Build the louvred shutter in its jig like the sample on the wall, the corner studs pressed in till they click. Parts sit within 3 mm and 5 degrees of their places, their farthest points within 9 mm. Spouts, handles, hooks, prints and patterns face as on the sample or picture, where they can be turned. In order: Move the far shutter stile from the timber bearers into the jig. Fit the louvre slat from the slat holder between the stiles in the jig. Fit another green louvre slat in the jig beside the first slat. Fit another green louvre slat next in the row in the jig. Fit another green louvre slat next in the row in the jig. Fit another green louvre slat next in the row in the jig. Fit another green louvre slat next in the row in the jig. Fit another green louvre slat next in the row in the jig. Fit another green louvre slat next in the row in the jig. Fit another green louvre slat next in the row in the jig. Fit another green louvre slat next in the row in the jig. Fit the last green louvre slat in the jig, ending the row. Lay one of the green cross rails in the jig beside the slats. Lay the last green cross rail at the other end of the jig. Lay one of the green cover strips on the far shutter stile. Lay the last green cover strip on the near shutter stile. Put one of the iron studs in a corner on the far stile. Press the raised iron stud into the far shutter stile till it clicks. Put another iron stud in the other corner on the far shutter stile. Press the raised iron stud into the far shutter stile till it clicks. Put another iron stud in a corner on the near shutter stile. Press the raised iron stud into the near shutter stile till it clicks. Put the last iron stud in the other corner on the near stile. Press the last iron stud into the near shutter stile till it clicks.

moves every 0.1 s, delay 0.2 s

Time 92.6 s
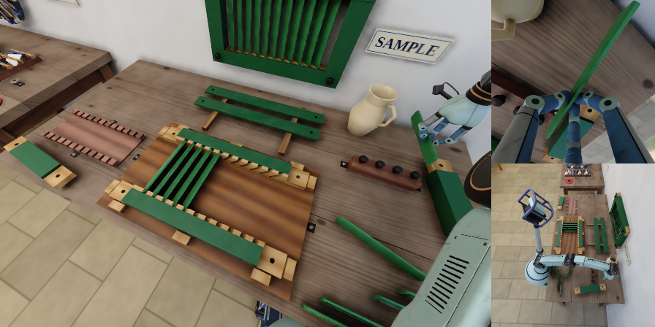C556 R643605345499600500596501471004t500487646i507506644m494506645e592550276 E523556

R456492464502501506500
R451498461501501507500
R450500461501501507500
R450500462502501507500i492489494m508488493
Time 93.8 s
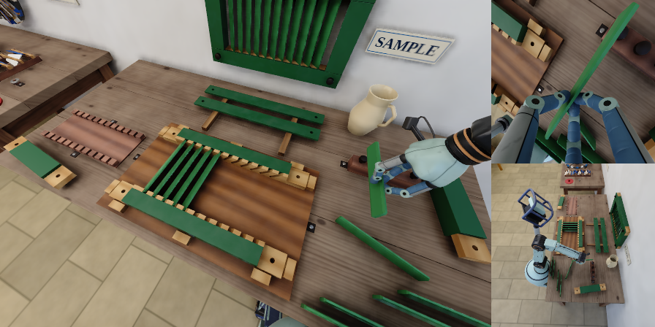C556 R580598302471595511590531468004t500487647i506506645m494506645e555505230 E523556

R441500482502501510500t500512493i490492492m511491492
R439500488503501511500
R439500493503500511500
R438500498503500511500
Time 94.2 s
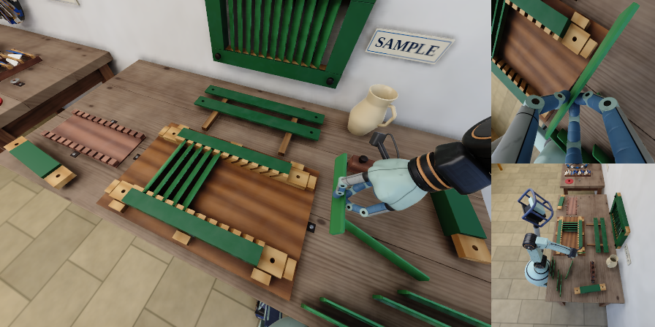C556 R553598293459590515584544468004t500487646i506506645m494506645e547503214 E523556

R438500504503501511500t500513494i489491493
R438500509503501511500
R439500513503501511500
R439500517502501512500
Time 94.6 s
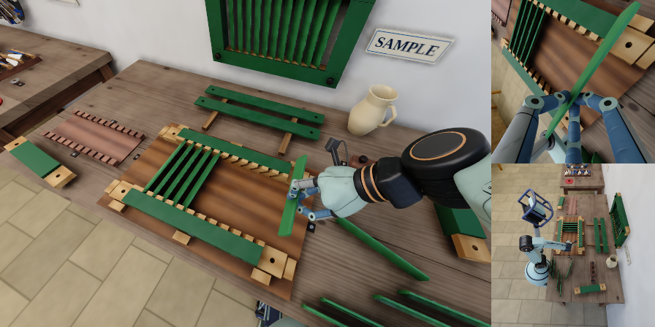C556 R526598293446582520576557470004t500487646i506506644m494506645e549503206 E523556

R442500520502501511500
R446503521503501510500
R453508519503500509500
R464516515502500507500
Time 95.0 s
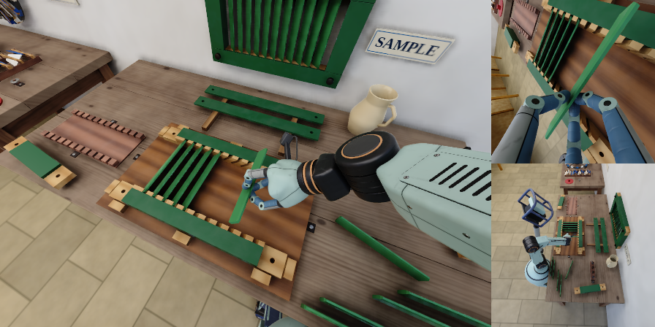C556 R500598300436573523567568471004t500487647i506506645m494506645e554503214 E523556

R474523511
R483524507501501502500
R490521505
R495514502500500501500
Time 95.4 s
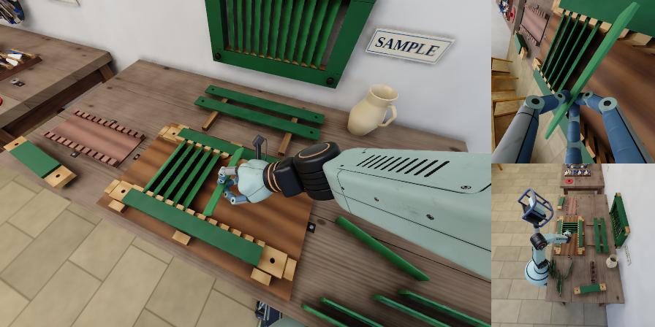C556 R486606306431568525562574472004t500487647i506506645m494506645e552505228 E523556

R497508501
R499504501
hold
hold
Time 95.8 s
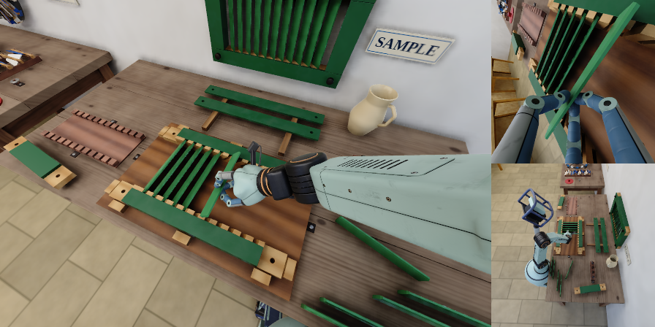C556 R484612307430567525561574472004t500487647i506506645m494506645e550506235 E523556

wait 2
R497502500502501500500
R495504500503501501500
R495505501
R496505502
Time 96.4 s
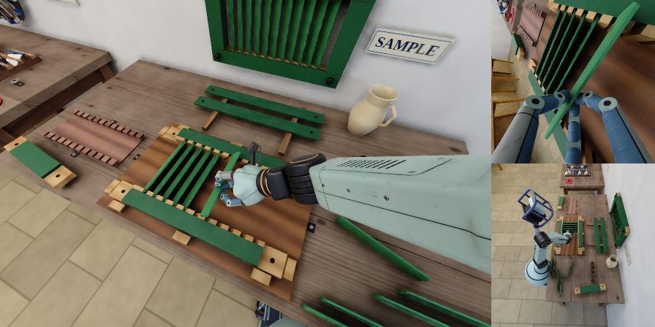C556 R484612307430566526560575472004t500487647i506506645m494506645e549506235 E523556

R497504503
R498503503501501500500
R497503502502502499500
R496503501502503499500
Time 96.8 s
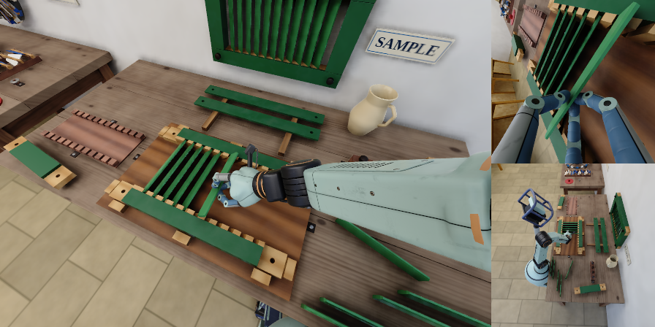C556 R482614308430565528560576473004t500487647i506506645m494506645e549507238 E523556

R495505501502502499500
R494507501501501499500
R492509502
R491510504
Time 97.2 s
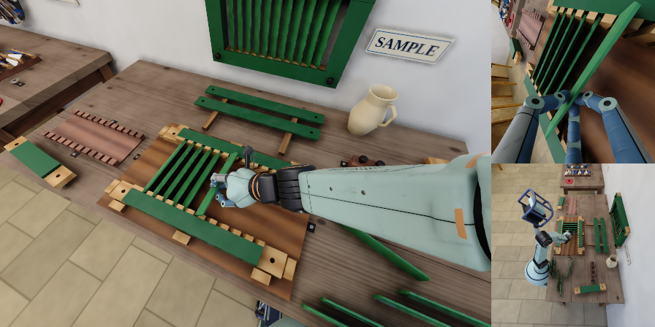C556 R480616309432566532560575473004t500487647i506506645m494506645e548507239 E523556

R490510504
R490510504
R492508503
R495505502
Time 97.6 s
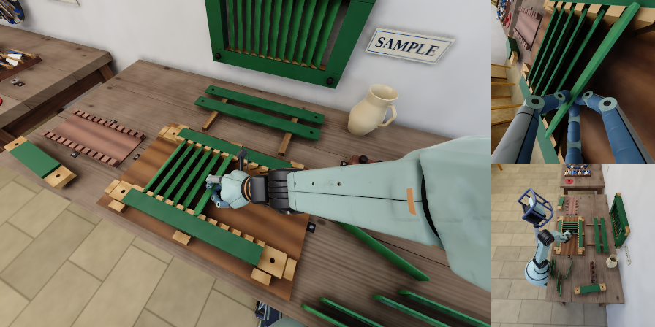C556 R476620310432566532560575473004t500487647i506506645m494506645e545509244 E523556

R498503501
hold
hold
hold
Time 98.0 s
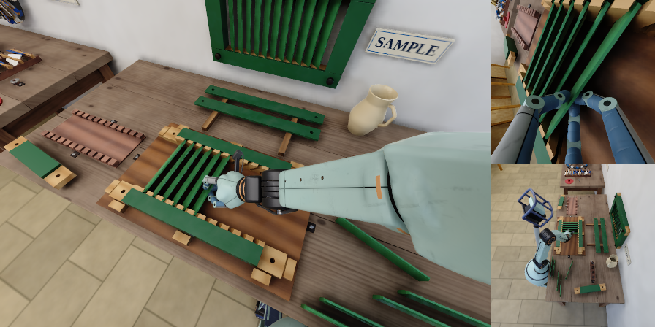C556 R474623311432566532560575473004t500487647i506506645m494506645e543511247 E523556

hold
Rt500511494i492493493m509493493
Rt500503497i500498498m500498498
Rt500493499i510504501m490504501
Rt500490500i513505502m487505502
Rt500491501i514506503m486506503
Rt500495501i508504502m492503502
Rt500499500i503501500m497501500
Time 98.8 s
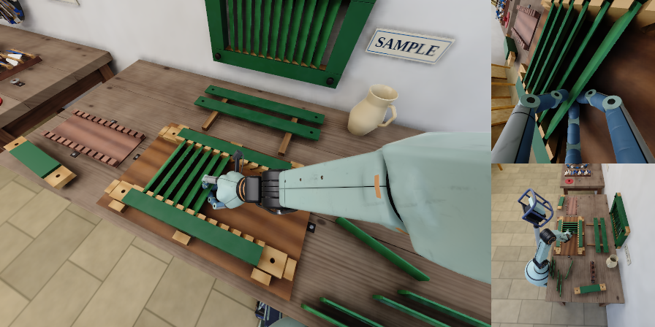C556 R474623311432566532560575473017t500481646i513508645m487508645e543511248 E523556

hold
R501498499
R504496498
R509491496
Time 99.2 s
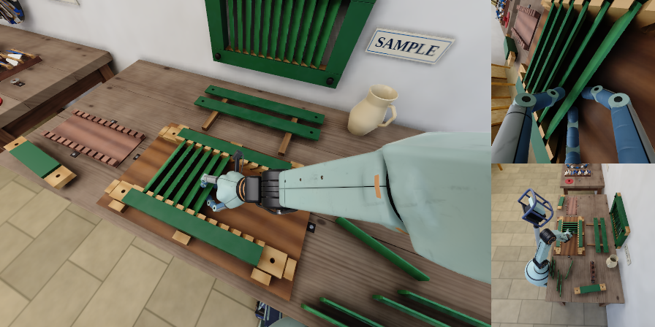C556 R474623311432566532560575473030t500477646i520511646m480511646e543511247 E523556

R513486494
R513481494
R507475497
R502473499
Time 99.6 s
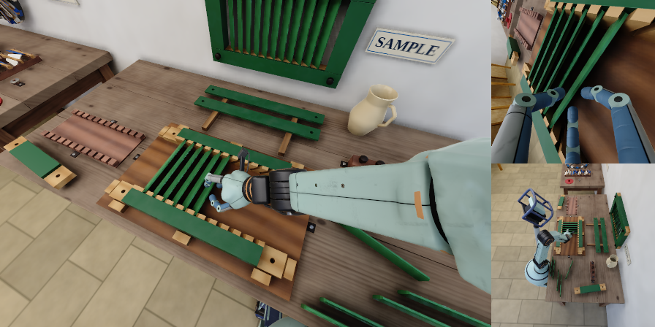C556 R478618309432566532560575473030t500477646i520511646m480511646e546509243 E523556

R500477500
R500483500
R500489501
R500494500
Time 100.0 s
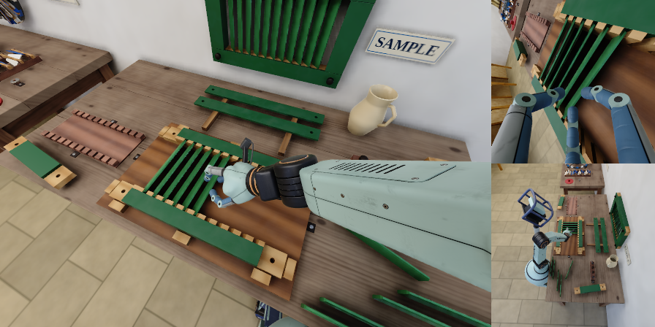C556 R480607309432566532560575473030t500477646i520511646m480511646e550506233 E523556

hold
R499499500
hold
hold
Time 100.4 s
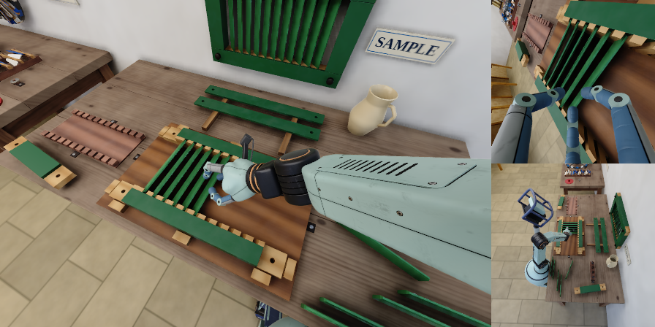C556 R480605309432566532560575473030t500477646i520511646m480511646e551505230 E523556

B500501500
B499503500
B499506501
R500501500 B498510502
B497514502
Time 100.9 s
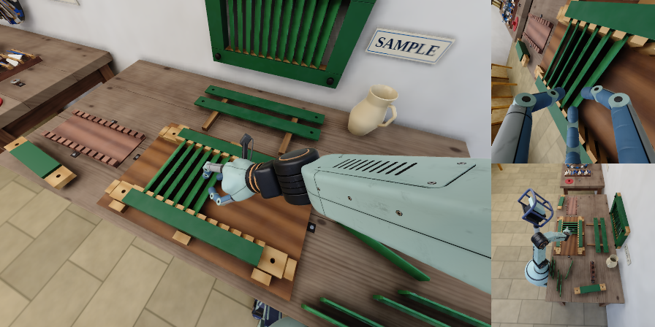C556 R479605309432566532560575473030t500477646i520511646m480511646e550505230 E523556

B496517502
R499500500 B496519503
B495522504
B495525504
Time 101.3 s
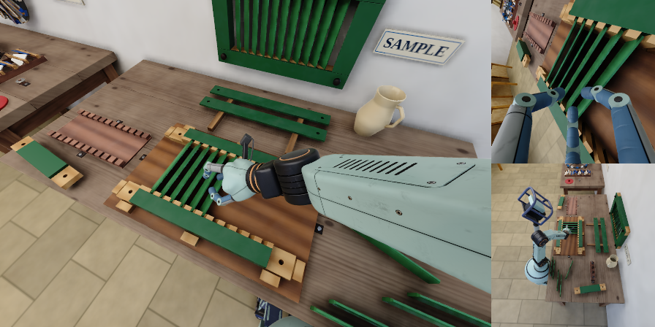C556 R479605309432566532560575473030t500477646i520511646m480511646e550505231 E523556

B494528504
B494530504
B493531504
B493534505
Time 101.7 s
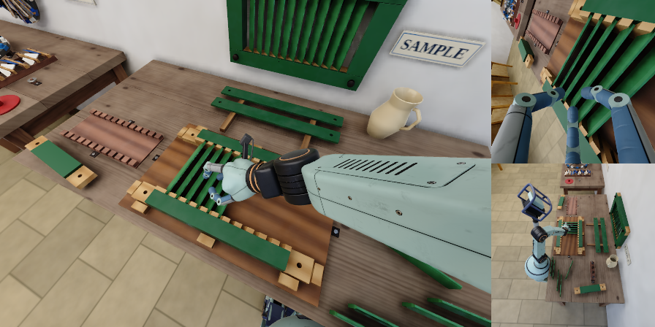C556 R479605309432566532560575473030t500477646i520511646m480511646e550505231 E523556

B492536505
B492537505
B492537506
B492537506
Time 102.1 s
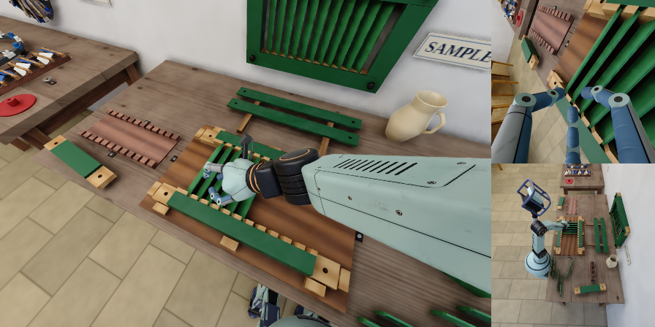C556 R479605309432566532560575473030t500477646i520511646m480511646e550505231 E523556

B492538506
B492538505
B491539505
B492538506
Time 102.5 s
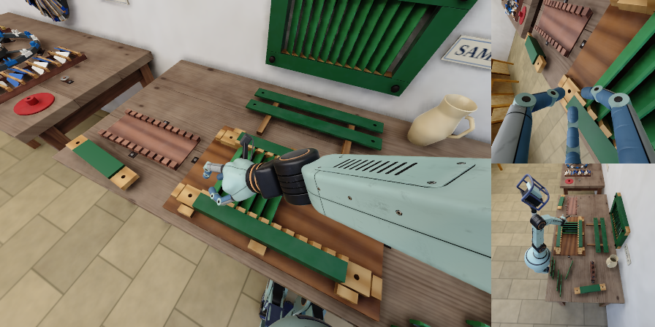C556 R479605309432566532560575473030t500477646i520511646m480511646e550505231 E523556

B492537506
B492535505
B493534505
B493532505
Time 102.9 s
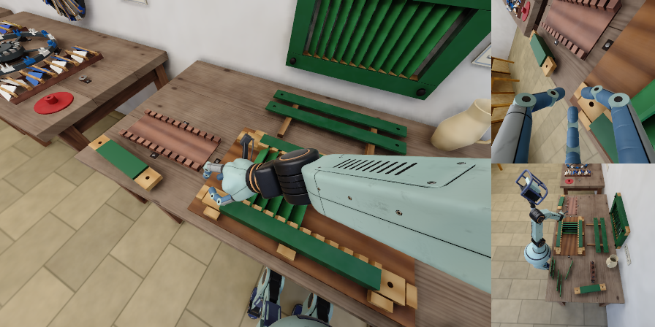C556 R480605309432566532560575473030t500477646i520511646m480511646e551505231 E523556

B493531504
B494529504
B495526504
B495523504
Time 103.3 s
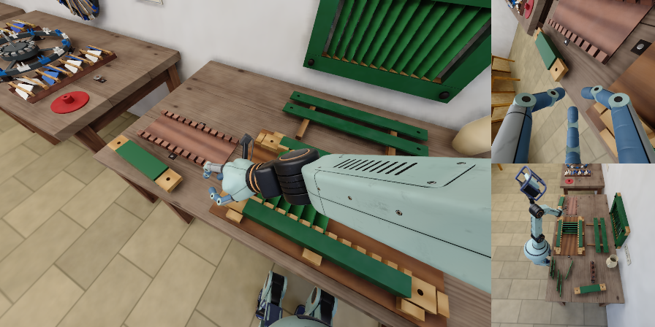C556 R479605309432566532560575473030t500477646i520511646m480511646e550505231 E523556

B495520503
B496517502
B497515502
B498512502
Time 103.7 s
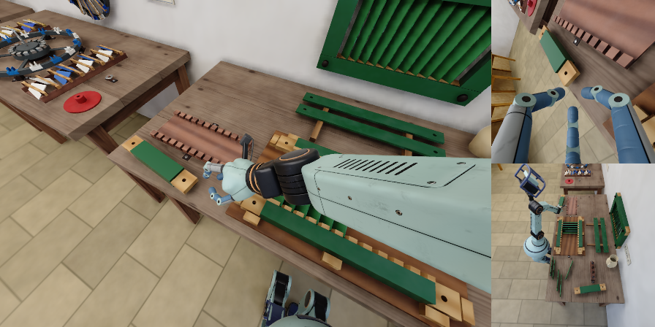C556 R480605309432566532560575473030t500477646i520511646m480511646e551505231 E523556

B499508501
B499504501
hold
hold
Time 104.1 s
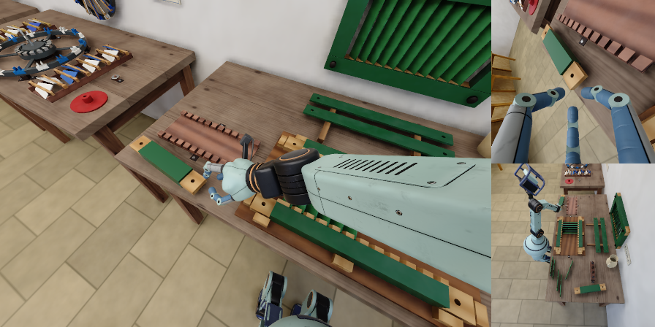C556 R480605309432566532560575473030t500477646i520511646m480511646e551505231 E523556

hold
hold
hold
E496500
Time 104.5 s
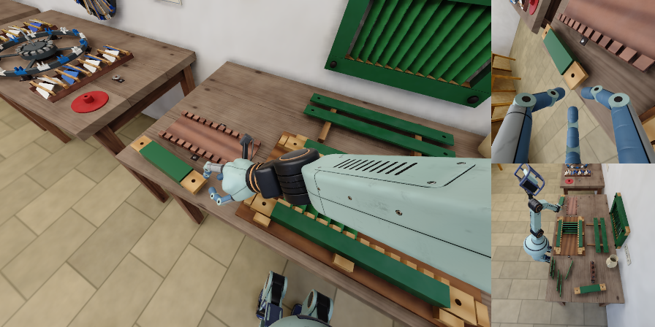C556 R479605309432566532560575473030t500477646i520511646m480511646e550505231 E523556

E479500
E449500
E415500
E386500
E367500
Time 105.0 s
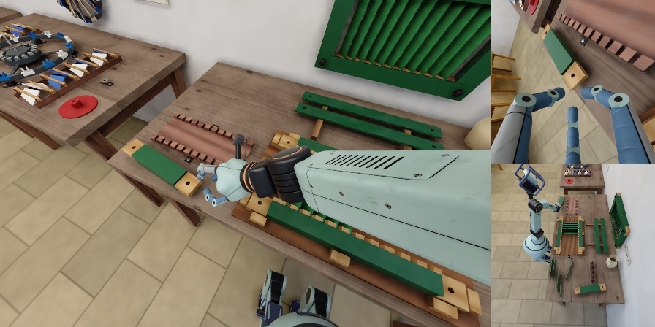C556 R473605307429566526562575478030t500477646i520511646m480511646e551505235 E518556

E360500
E367500
E388500
E420500
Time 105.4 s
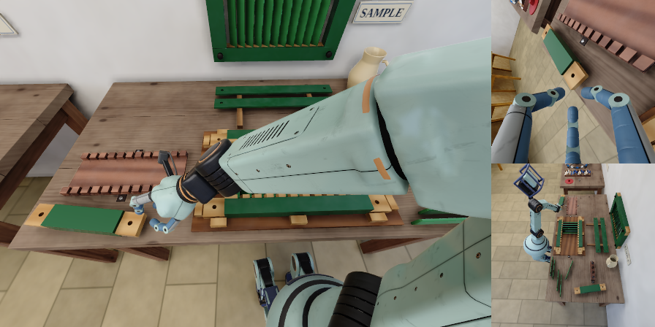C556 R440605284426566487565575513030t500477646i520511646m480511646e543505261 E488556

hold
hold
hold
hold
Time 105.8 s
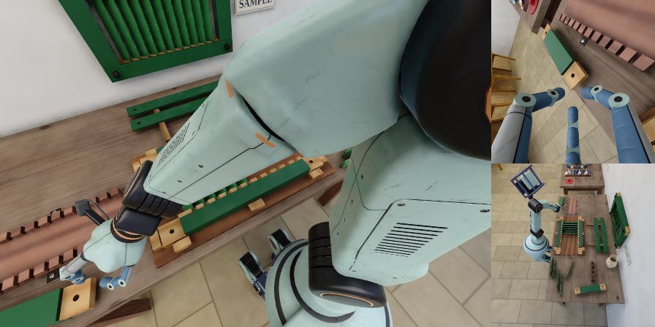C556 R425605257437566459554575537030t500477646i520511646m480511646e529505276 E465556

hold
hold
hold
R501496501t500499500m500501500
R503491503
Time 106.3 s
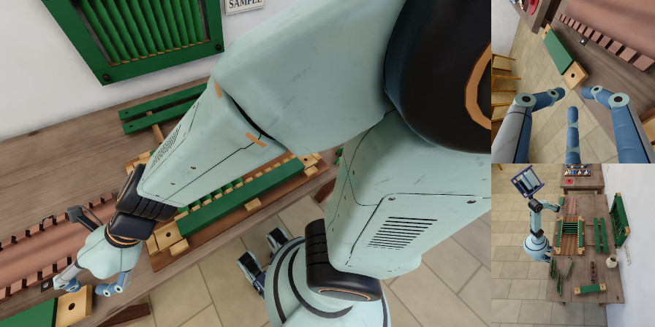C556 R424605255438566457553575538030t500477646i520511646m480511646e528505277 E463556

R510489509502498500500
R517489516504497499500
R527493525506496498500
R534498532508495498500
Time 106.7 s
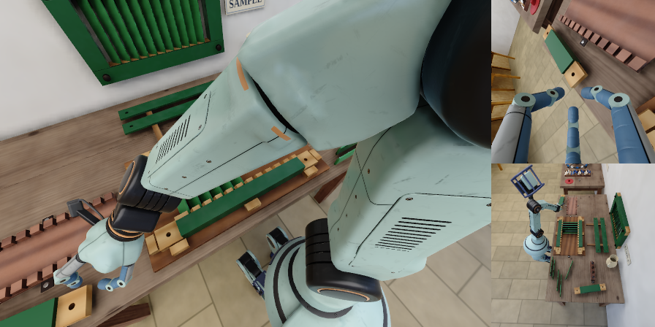C556 R428601258439567457553574541031t500476646i520511646m480512646e532504276 E463556

R540501537509494498500
R544502540509493498500
R545502542509493497500
R544503542510493497500
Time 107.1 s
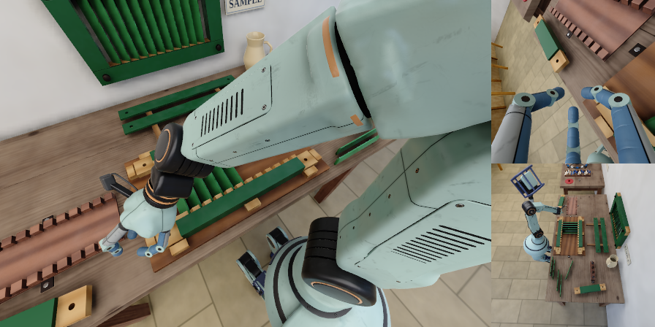C556 R443600272444573461551568553031t500476646i520511646m480512646e543503272 E463556

R544503542510492497500
R545503542509492497500
R544503542509492496500
R544502542509492496500
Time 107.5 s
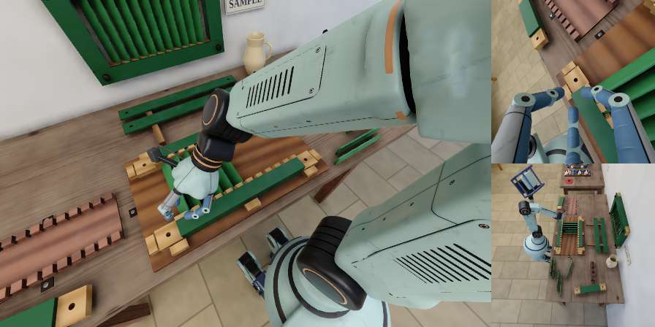C556 R463601290450579465546558567031t500476646i520511646m480512646e547503263 E463556

R543502543509492496500
R543502544509492496500
R543503544508492496500
R543503544508491496500
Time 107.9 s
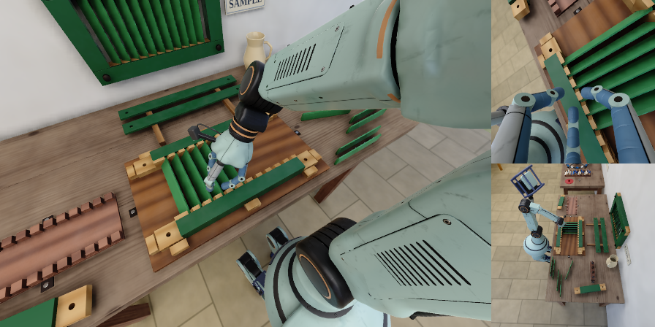C556 R483602309457585470540547579031t500476646i520511646m480512646e542503260 E463556

R543503543508491496500
R543503543508491496500
R545502542508491496500
R546502541508491495500
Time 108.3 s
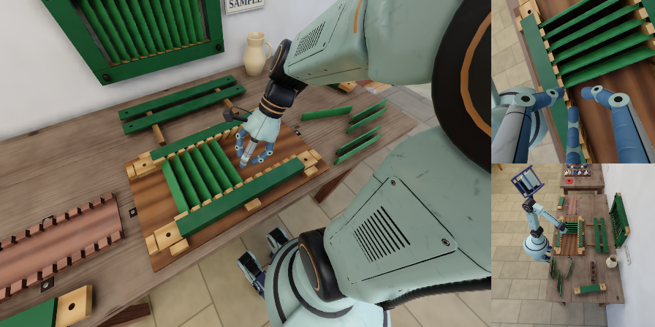C556 R503603327465590475531536588031t500476646i520511646m480512646e535503266 E463556

R546503541508491495500
R546503542507490495500
R546503541507490495500
R546503542507491495500
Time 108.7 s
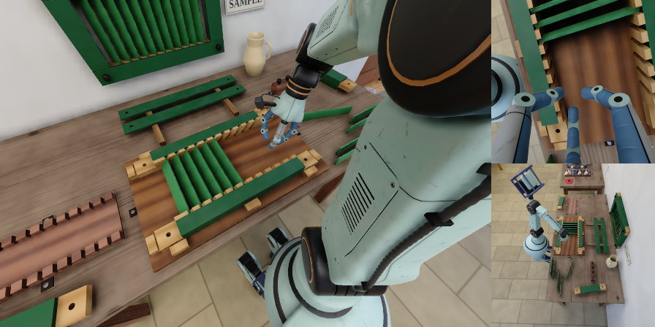C556 R523604345473594481520525595031t500476646i520511646m480512646e533505278 E463556

R545503542507491495500
R545503543507490495500
R544503542506490495500
R544503543506490494500
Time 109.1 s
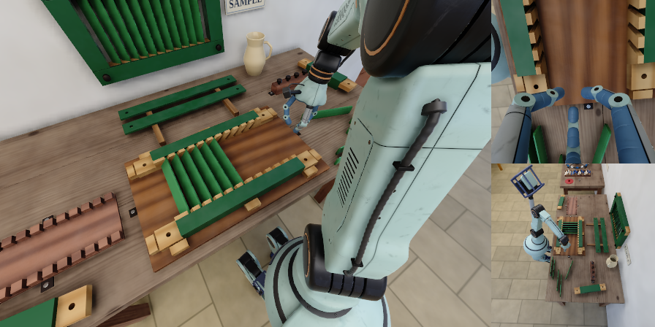C556 R544605363482597487508515599031t500476646i520511646m480512646e536508292 E463556

R543503542506491494500
R542503541506491495500
R539503538505491495500
R535503534504492495500
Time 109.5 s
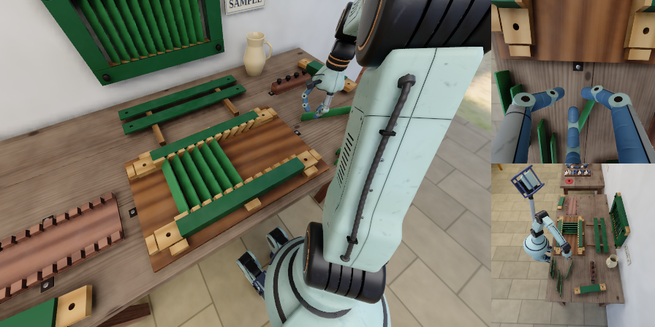C556 R564606381491599492495507600031t500476646i520511646m480512646e542514306 E463556

R530504529504493496500
R525505525504494497500
R520507519503496497500
R514508514502497498500
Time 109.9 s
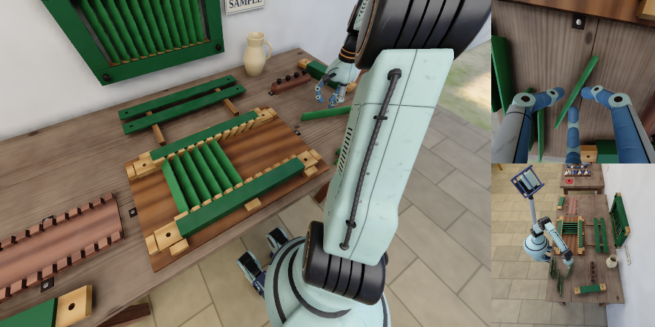C556 R579607394497600497484503599031t500476646i520511646m480512646e549521317 E463556

R507508508
R503507503501499499500
hold
hold
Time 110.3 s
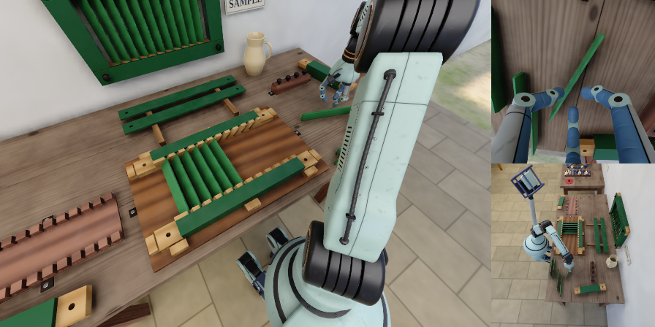C556 R584611399499600499480501598031t500476646i520511646m480512646e552525322 E463556

hold
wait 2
R500505500
R500510500
R500516500
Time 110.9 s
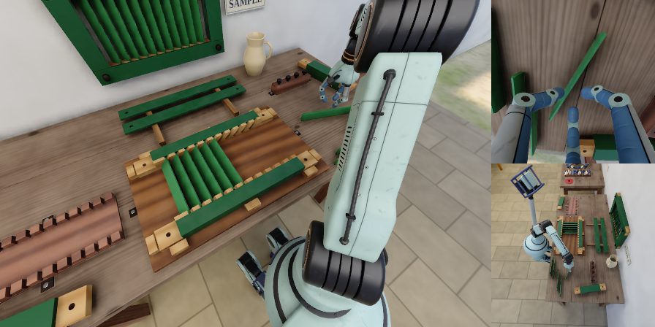C556 R585611399500600500480500598031t500476646i520511646m480512646e552525322 E463556

R500519500
R500519500
R500517501
R500513500
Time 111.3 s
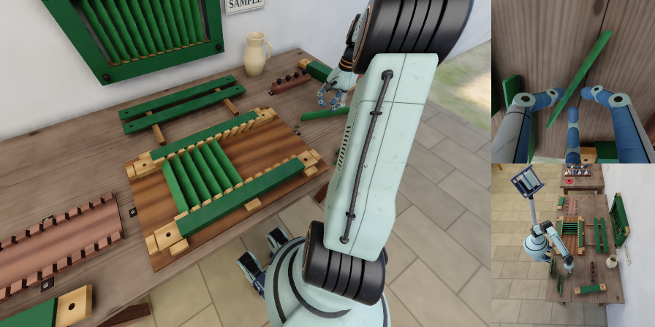C556 R585618399500600499480501598031t500476646i520511646m480512646e553526324 E463556

R500509500
hold
R500501500
hold
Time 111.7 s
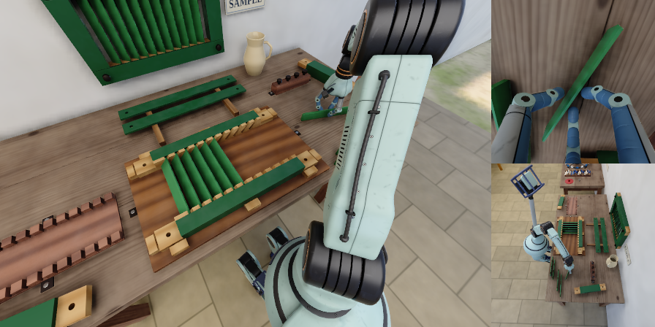C556 R584624399500600499480501598031t500476646i520511646m480512646e553528325 E463556

hold
Rt500511500i491495500m510494500
hold
Rt500510500i491495500m509494500
Rt500503499i495498498m505497498
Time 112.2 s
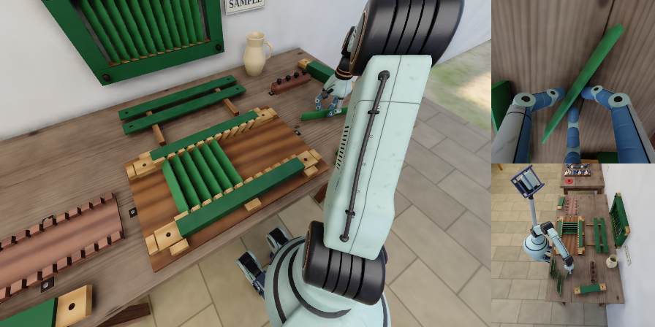C556 R584624399500600500480500598027t500478646i519510646m481511647e553528325 E463556

Rt500507496i491495495m509494494
Rt500512493i487491491m514491490
R500497500m512492492
R500493500t500513494i492492495m508492495
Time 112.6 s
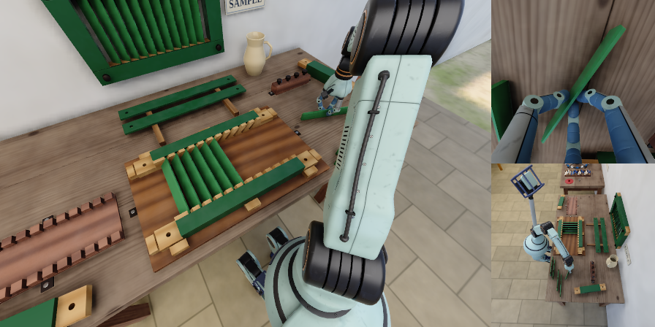C556 R584624399500600500480500598009t500486646i510507645m490506646e553528325 E463556

R500486500t500512494i490492493m510492493
R500477500
R496469497499502501500
R489463492497506503500
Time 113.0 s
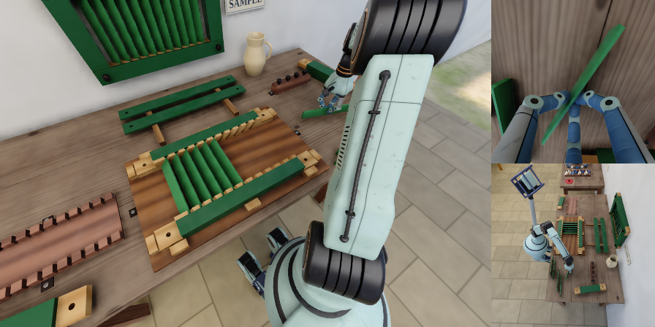C556 R584620399500600500480500598004t500487646i507506644m494506644e553527324 E463556

R476468484494511506500
R460484475491518510500
R450496468489523511500
R448500466487523511500
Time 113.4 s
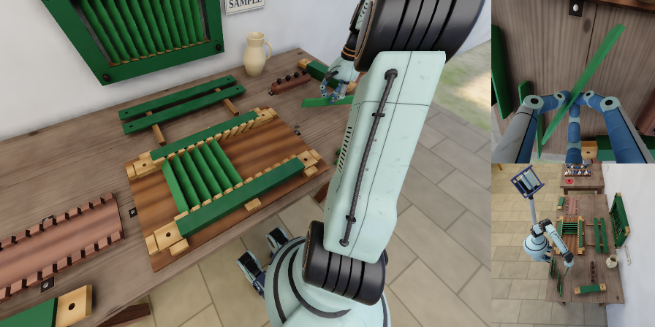C556 R579606396495600496489504599004t500487646i507506644m494506644e551523320 E463556

R447501466485523511500
R446501466484523511500
R447501466483523510500
R447501466482522508500
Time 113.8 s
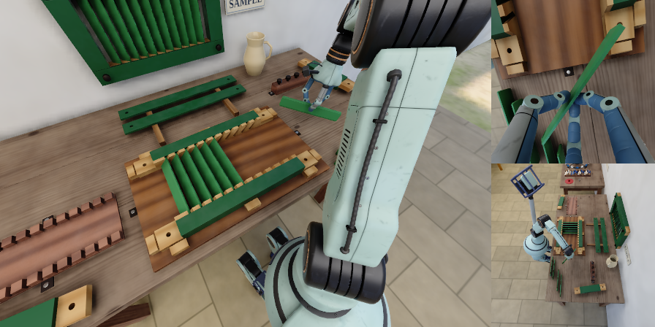C556 R556605381476596483521522595004t500487646i507506644m494506644e545518314 E463556

R447502466480521508500
R447502466479521507500
R450501468480519506500
R454501470481517505500
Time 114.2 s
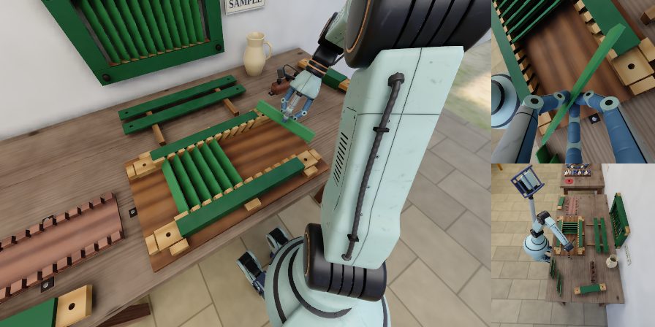C556 R532605367457585470545549574004t500487646i507506644m494506644e540515309 E463556

R460503474483514504500
R466507478486511504500
R473511482490507503500
R481514487494504501500
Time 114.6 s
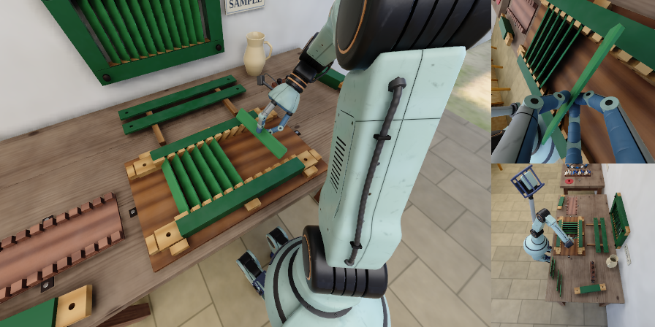C556 R511605354442572461557569544004t500487646i507506644m494506644e536513305 E463556

R488513492497502501500
R493509495m509491493
R497505498
hold
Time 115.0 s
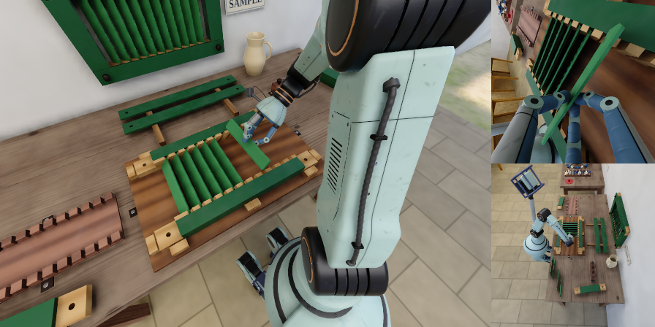C556 R502610348438566458558575532004t500487646i507506644m494506644e534514306 E463556

hold
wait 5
R499503498
R498505496499500500500
R497505496
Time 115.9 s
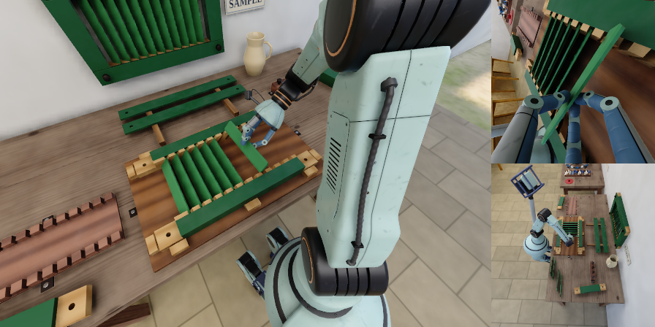C556 R501611347437566458557575532004t500487646i507506644m494506644e534514306 E463556

R496505498
R495504500
R496503501501501500500
R497503499502502501500
